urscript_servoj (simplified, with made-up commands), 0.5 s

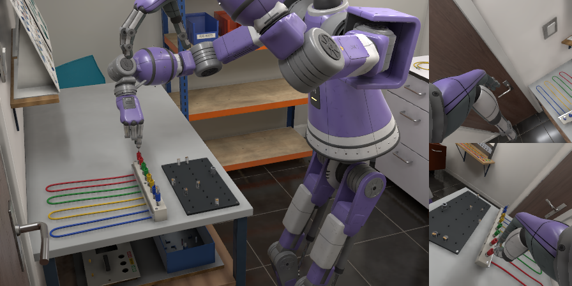R joints 62 34 -39 69 84 -85 -68, 517 -182 103, 0 0 -100, 7 100 0, 0, tips 15 36 124, 16 57 126, 6 45 63, -10 43 55. L joints 110 37 -48 85 63 -108 35, 536 209 497, 0 0 -100, -100 0 0, 96, tips 15 12 123, 21 -106 124, 4 -106 125, -13 -107 122. Torso joints 516. Base. Camera 765 1156 773, -31 -84 -45, -94 35 -1
right: servoj([1.0845, 0.5890, -0.6744, 1.2108, 1.4734, -1.4782, -1.1845])
right: rq_move(255)
right: set_thumb([0.015, 0.036, 0.124])
right: set_index([0.016, 0.057, 0.126])
right: set_middle([0.006, 0.045, 0.063])
right: set_ring([-0.010, 0.043, 0.055])
left: servoj([1.9172, 0.6403, -0.8424, 1.4782, 1.0983, -1.8864, 0.6076])
left: rq_move(0)
left: set_thumb([0.015, 0.012, 0.123])
left: set_index([0.021, -0.106, 0.124])
left: set_middle([0.004, -0.106, 0.125])
left: set_ring([-0.013, -0.107, 0.122])
set_torso([0.516])
set_base([0.000, 0.000, 0.0000])

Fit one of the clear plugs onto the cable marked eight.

right: servoj([1.0727, 0.5795, -0.6776, 1.1878, 1.4656, -1.4610, -1.2072])
right: set_thumb([0.016, 0.048, 0.120])
right: set_index([0.018, 0.044, 0.121])
